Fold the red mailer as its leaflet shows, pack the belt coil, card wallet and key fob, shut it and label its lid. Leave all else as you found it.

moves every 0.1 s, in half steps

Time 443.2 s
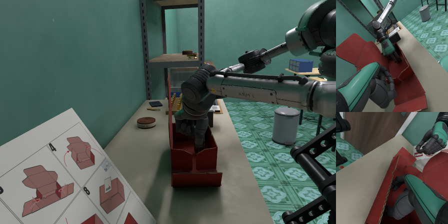C518 R522588438499600501488501401050t515514624i524579625m506579625r490540567l479540559e590525508 L514564390499600507508507401000t517461606i519449608m506456567r490460560l479460554e570514301

Lr500499500
L497500503m500500501
hold
L498504494502500499500t501500500i500499499r500500501l500500501
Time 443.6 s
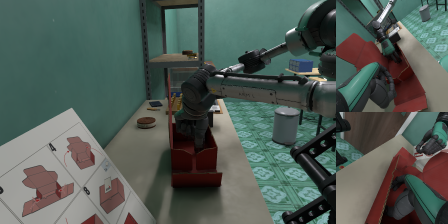C518 R522588438499600501488501401050t515514624i524579625m506579625r490540567l479540559e590525508 L514564390499600507508507401000t517461606i519449608m507456568r490459560l479460554e570514302

Rm500501501 L498510481507500499500t500507501i499490500m500500502r500500502l500500502
L497514468510500500500t500515501i498481501m500499503r500501505
L498516466508500501500t499516501i497480501m500499504r500501505l500500502
L498516466508500501500t499511500i498487500m500500502r500501503l500500502
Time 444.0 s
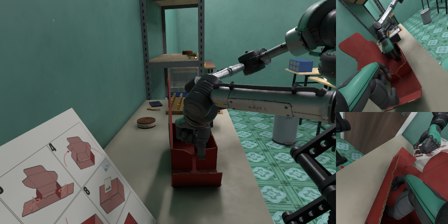C518 R522588438499600501488501401050t515514624i524579625m506579625r490540567l479540559e590525508 L514567384498599514508514401019t517476607i517429608m507455572r490460565l478460557e574515298

L496514467508500501500m500501503e519496482
L496514467510500500500i500500499l500500502
L497514468510500500500i500501500
L499516467508500501500
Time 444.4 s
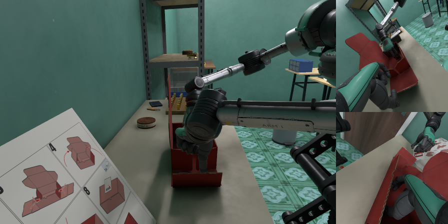C518 R522588438499600501488501401050t515514624i524579625m506579625r490540567l479540559e590525508 L514569377498598521508521403022t516479606i517428608m507457574r490460566l478460559e579515294

L499516467508500501500l501501501
L497516477507500499500
L497522497
L496526511
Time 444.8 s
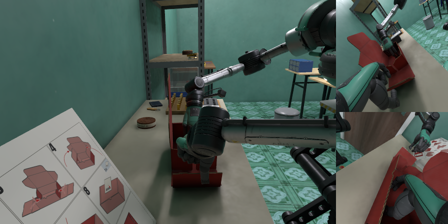C518 R522588438499600501488501401050t515514624i524579625m506579625r490540567l479540559e590525508 L514573373498597525508525403022t516479606i517428608m507457574r490460566l479461560e581516293

Ri499498501 L497528515
L499528514
Rm500501501 L499526514
L499524514
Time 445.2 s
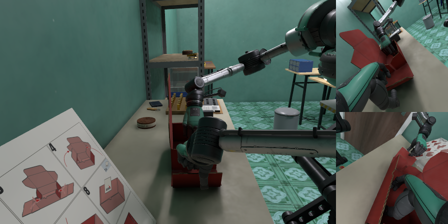C518 R522588438499600501488501401050t515514624i523579626m506580625r490540567l479540559e590525508 L514579376498597525508525403022t516479606i517428608m507456574r490460566l479461560e580519295

L496520511
L498514507
L498508504
hold
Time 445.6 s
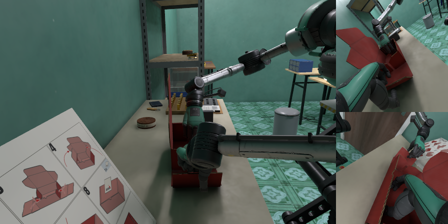C518 R522588438499600501488501401050t515514624i523579626m506580625r490540567l479540559e590525508 L514581377498597525508525403022t516479606i517428608m507456574r490460566l479461560e579520296

hold
Ri500498500
L497502503t501495500i501505500
L497506503
L497508503i501505500
Rm501501501 L497504503499500498500t500498500i500505500
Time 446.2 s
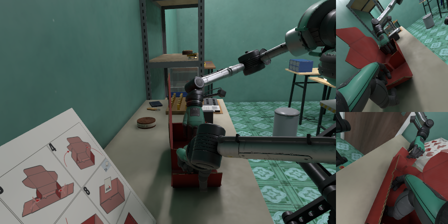C518 R522588438499600501488501401050t515514624i524579625m506579625r490540567l479540559e590525508 L514582378498597525508525403015t517474606i518433608m507456574r490460566l479461560e579521296

L497500503497500500500i500505500
L498500504497500500500t500498500i500505500
Ri500497500 L497500505497500500500t501497500i501505500
L498498507497500500500t501496500i501505500
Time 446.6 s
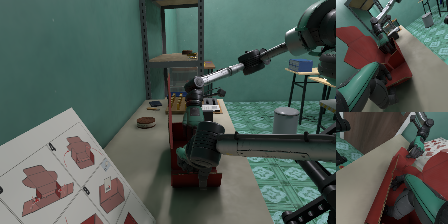C518 R521588438499600501488501401050t515514624i524579625m507579625r490540567l479540559e590525508 L514582378498597523508523403009t517472607i518439608m507457574r490460566l479461560e579521297

Rm500501501 L498498507494500499500t500496500i501505500
L498498507494500499500t500496500i501505500
Ri499498500 L496498508494500499500t500501500i500505500
L496500508496500498500i500505499
